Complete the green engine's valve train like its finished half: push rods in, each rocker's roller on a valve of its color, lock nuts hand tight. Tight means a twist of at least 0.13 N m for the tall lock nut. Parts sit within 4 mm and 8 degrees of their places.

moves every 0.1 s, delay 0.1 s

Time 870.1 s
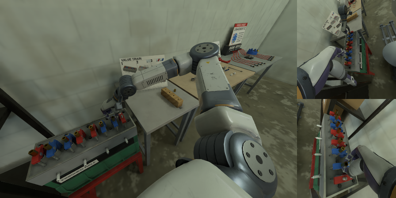C541 R453606336500600499401500513004t514533623i516559625m507545563r490543556l478542551e554532350 L390557252500600500451500413096t515512623i521394624m504394625r487393622l472396602e374567176 E460540

R500501500500539500500i503484494
R500501500500543500500
R500501500501547499500
R500501500501551499500e453493499
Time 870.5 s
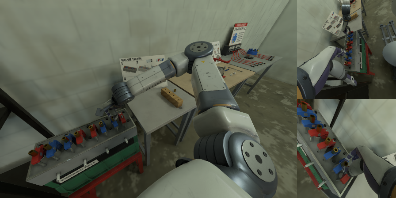C541 R453606337500600499426500568004t514532623i517559625m507545563r490543556l478542551e545531351 L390557252500600500451500413096t515512623i521394624m504394625r487393622l472396602e374567176 E460540

R500500500500552499500
R500500500500553499500e447494493
R500501500500553499500
R500501499500552499500t505516495e452502490
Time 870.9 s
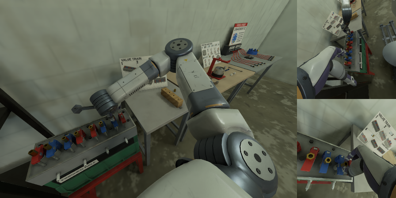C541 R453605337499600499503501600005t514532624i517558625m507545563r490543556l478542551e525529348 L390556252500600500451500413096t515512623i521394624m504394625r487393622l472396602e374567176 E460540

R500500499500543498500
R500500499500531498500t504512496i501489496
R499500499500517499500t501504499i500496499
R499500499500504499500t500499500i500501500
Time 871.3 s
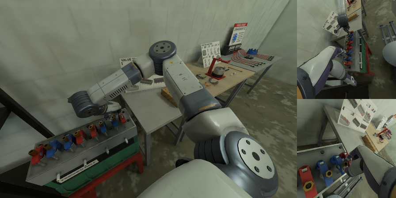C541 R454605337499600500539500592005t514532624i517559625m507545563r490543556l478542551e515531346 L390557252500600500451500413096t515512623i521394624m504394625r487393622l472396602e374567176 E460540

R500500500500489499500t500497500i500503500
R500501500499477499500t500496500i500503500
R500501500499464500500e527495506
R501500500500454500500t501500500i500501500
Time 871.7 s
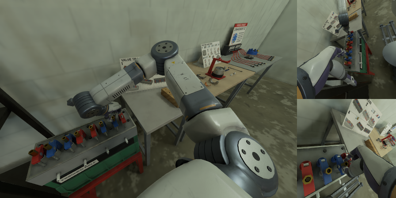C541 R453606337500600500501500600011t514528624i517563626m507545563r490543556l478542551e521530347 L390556252500600500451500413096t515512623i521394624m504394625r487393622l472396602e374567176 E460540

R501499499500449500500i500503500m500499505r500499502l500499503e547498509
R501499499500447500500t501500501i499503500m500498507r500498506
R501500500500447501500m500499507l501497504e554505505
R500500500500448501500m499500506l501499504
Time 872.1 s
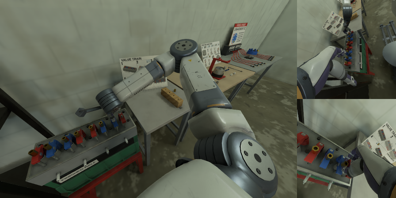C541 R453606336501600500431500572012t515528624i516566626m507543570r490541562l479539555e541530350 L390556252500600500451500413096t515512623i521394624m504394625r487393622l472396602e374567176 E460540

R500500500500452501500r500501503
R501500500499456500500r500500502l500500503e529499497
R501500500499460500500i499500500m500500502r500500502
R499499501500464501500r500500502l500500502
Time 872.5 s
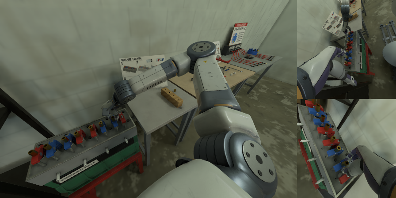C541 R454606336501600500403501524012t515528625i516566626m506544573r490541564l479539558e553531350 L390556252500600500451500413096t515512623i521394624m504394625r487393622l472396602e374567176 E460540

R499500501500468501500r500500502
R499499501499469501500e505519504
R500500501499467501500
R500501501500465500500
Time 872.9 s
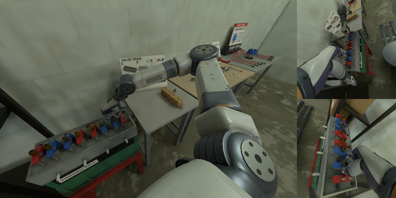C541 R453605336500600500403500477012t515528625i515566626m506543574r490541566l478539559e555537351 L390556252500600500451500413096t515512623i521394624m504394625r487393622l472396602e374567176 E460540

R500500500500463500500
R500500499500457500500
R500500500500452500500e469518505
R499500500500449500500
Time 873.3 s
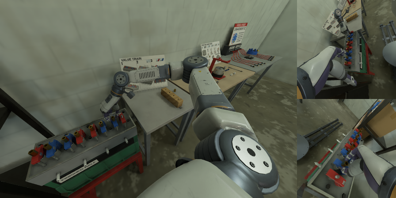C541 R454605336500600500434500425012t515528625i515566626m506543574r490541566l478539559e547546353 L390556252500600500451500413096t515512623i521394624m504394625r487393622l472396602e374567176 E460540

R499500500500448500500e453509501
R499501499500448500500
R499501499500448500500e451500494
R500501500501447499500
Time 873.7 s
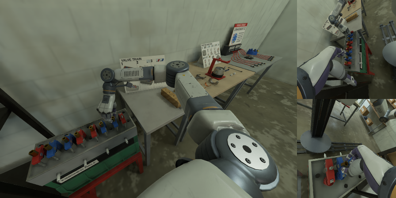C541 R453606336499600499503499400012t515528625i515566626m506543574r490541566l478539559e528549353 L390556252500600500451500413096t515512623i521394624m504394625r487393622l472396602e374567176 E460540

R500499501502449499500t500506500i500494500
R500499500501458499500e466498491
R500500500501470499500t500506500i501493500
R500501500501482499500t500500499i501493500
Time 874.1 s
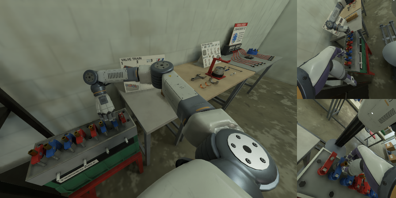C541 R453606336499600499560499420006t515531625i515561626m506544574r490541566l478539559e515549349 L390557252500600500451500413096t515512623i521394624m504394625r487393622l472396602e374567176 E460540

R501501500501491499500t500506498i501494498
R500501501501496500500t501513496i502489496m500500497r500500497l500500498
R500500501501499500500t502520494i503484493l501500497
Rm500500497r500500497
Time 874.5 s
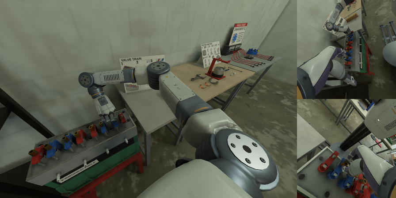C541 R453606336500600499567500425004t515533624i516559626m506544572r490541563l479539557e513549349 L390557252500600500451500413096t515512623i521394624m504394625r487393622l472396602e374567176 E460540

Ri503483493m500500497r500500497l501501498
R500500500500503500500m500500497l500501498
R500500500500512500500m500500497r500500497l500500498e507497502
R500500501500524500500m500500497r500500497l500500498
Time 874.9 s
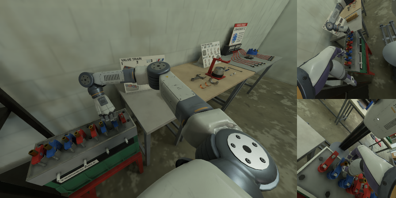C541 R453605336500600500557500418004t514533624i517559625m506544568r490541560l479540554e514549349 L390556252500600500451500413096t515512623i521394624m504394625r487393622l472396602e374567176 E460540

R500500501500538500500
R500500501500548500500m500500497r500501497l500501498e538502510
R501500501500552500500
R501500500500553500500t505518494m500500497l500501498e549496507
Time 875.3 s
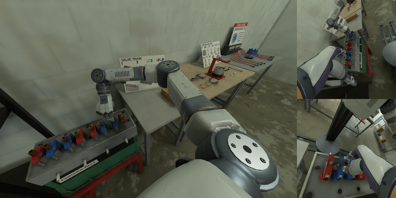C541 R453606336501600500492500400003t513533624i517559625m506544565r491542557l479541552e528549353 L390556252500600500451500413096t515512623i521394624m504394625r487393622l472396602e374567176 E460540

R501500500500554501500m500501498r499501499
R501500500500553501500e549491501
R501500500500553501500
R501500500500552501500e537481495
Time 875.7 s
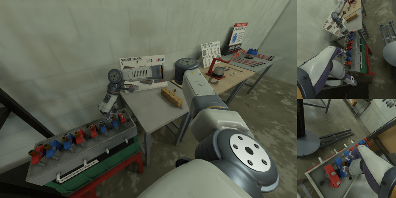C541 R453606337501600500424501435004t514533624i517559625m506545563r490542556l478541551e547546353 L390557252500600500451500413096t515512623i521394624m504394625r487393622l472396602e374567176 E460540

R501499499500545501500e526476494
R501499499500538501500e515473493
R501500499500534501500
R501500499500533500500
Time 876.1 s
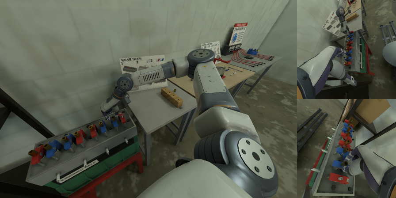C541 R453606337500600500401500485004t514533624i517560625m506545563r490542556l478541551e555535351 L390556252500600500451500413096t515512623i521394624m504394625r487393622l472396602e374567176 E460540

R501500498500531499500t506518494r500501499e497484496
R501500498500531500500e500503501
R500500498500535500500e499521506
R500500499501541500500e488522507
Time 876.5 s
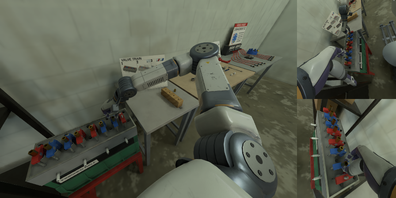C541 R453606336500600499406501534004t514534624i517560626m506545563r490543556l478541551e555535351 L390556252500600500451500413096t515512623i521394624m504394625r487393622l472396602e374567176 E460540

R500500499501546500500
R499500498501550500500
R499500498501552499500e451496501
R499500498501553499500t506517494e445493497
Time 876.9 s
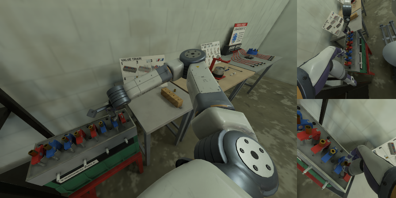C541 R454606337500600499453501588004t515534624i517560626m506545563r490543556l478541551e541538352 L390557252500600500451500413096t515512623i521394624m504394625r487393622l472396602e374567176 E460540

R499500499501553499500e443490492
R499499499501553499500
R498499499501549499500e454496489
R498500499500540499500e465489488
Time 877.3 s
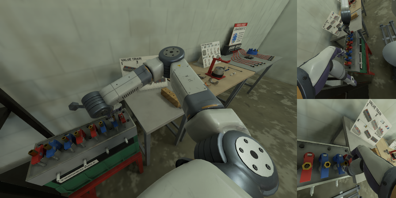C541 R454606336500600499517501599004t516534624i517560626m506545563r490543556l478541551e520535349 L390556252500600500451500413096t515512623i521394624m504394625r487393622l472396602e374567176 E460540

R498499499501527499500t503510497i501489497e475484488
R498499500501513499500t500502500i500498500
R498499500500499500500t500498500i500502500
R499500500500485500500t500496500i500503499
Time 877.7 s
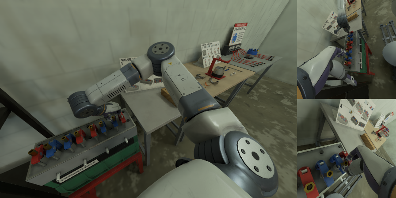C541 R453605336500600500536500593007t516532624i516563626m506545563r490543556l478541551e515531346 L390556252500600500451500413096t515512623i521394624m504394625r487393622l472396602e374567176 E460540

R500500500500472500500t501495500i500503499e518494504
R501500500500460500500
R500499500500452500500t500498500i500502500m500500501r500500501l500500501e540495508
R501500500500448500500i499501500m500499505r500498504l500499503
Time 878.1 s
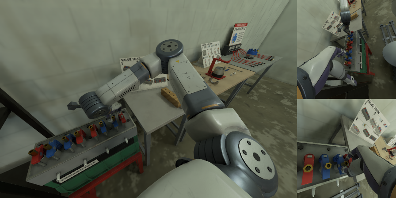C541 R453606336500600500476500597012t516528624i516565625m506545564r490543557l478541551e526530349 L390556252500600500451500413096t515512623i521394624m504394625r487393622l472396602e374567176 E460540

R500500500500447500500t499500500m500498507r500499504e552503507
R501500500500447501500m500498505r500498507l501498505
R500500500500449501500m500498504r500499505l500499503e549507502
R501500500500453501500m500500502r500499505l500500503
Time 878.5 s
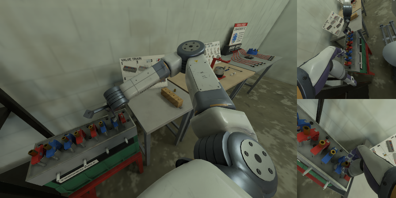C541 R454606336501600500421501561011t515528624i515566625m506542570r490540563l478539556e547532351 L390556252500600500451500413096t515512623i521394624m504394625r487393622l472396602e374567176 E460540

R500500501500457501500m500500502r500500502l500500503e525496496
R500500501499461500500m500500502r500500502l501500502
R499499501499466500500m500500502
R499499501500468501500m500501502l501500501e508514503
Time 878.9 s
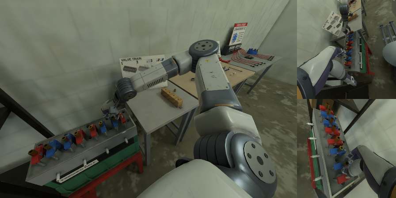C541 R454606336501600500400501508011t515528624i515566625m507542572r490540566l479539559e554530350 L390556252500600500451500413096t515512623i521394624m504394625r487393622l472396602e374567176 E460540

R500500501500468501500
R500500501500467501500
R499500500500466501500m500501501
R500501500500463500500
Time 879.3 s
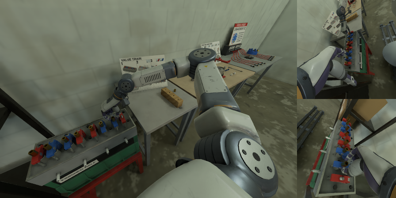C541 R453606336500600500410500456012t515528624i515566625m507543574r490540566l479539559e554540352 L390557252500600500451500413096t515512623i521394624m504394625r487393622l472396602e374567176 E460540

R500501500500457499500
R500500500500451500500
R499500500499449500500e459513503
R499500500500447500500
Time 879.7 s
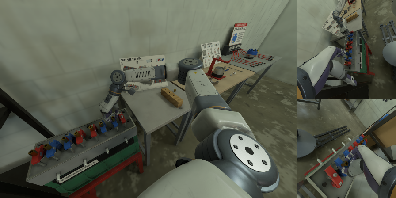C541 R453606336500600500461499408012t515528624i515566625m507543574r490540566l479539559e542549354 L390557252500600500451500413096t515512623i521394624m504394625r487393622l472396602e374567176 E460540

R499500499500447500500e450504497
R500501499501447499500 Le499502504
R500500500501447499500e451499491
R500500501501451499500t500505500i500496500 Le500501501
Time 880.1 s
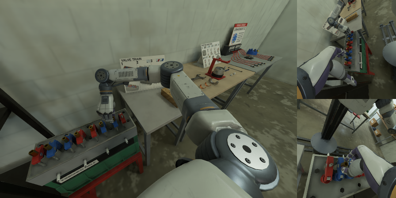C541 R453606336499600499536499407011t515528624i515566625m507543574r490540566l479539559e522551351 L390557252500600500451500413096t515512623i521394624m504394625r487393622l472396602e375568176 E460540

R499500500501461500500
R500501500501473499500t500505500i500495500e481498493
R500500501501484499500t499500500i500495500
R500500501501492499500i500495500
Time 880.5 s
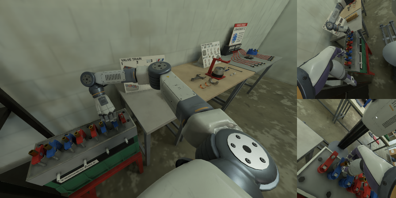C541 R453606336500600499566499425006t515531625i515561626m507544574r490540566l479539559e513549349 L390557252500600500451500413096t515512623i521394624m504394625r487393622l472396602e374567176 E460540

R501500500501497500500t500504499i501498499
Rt501511497i502492497m500500498r500500498l500500499
Rt501517495i502487495m500500497r500500497l500500497
Rt502519494i502484494m500500497
